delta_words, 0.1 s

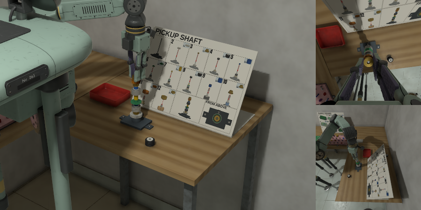R -64 760 1595, 0 100 0, 73 0 -68, 24. Base. Camera 953, 1 48 88, 100 -1 0

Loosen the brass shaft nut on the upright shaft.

R up 1 near 1 ccw 27 close 24
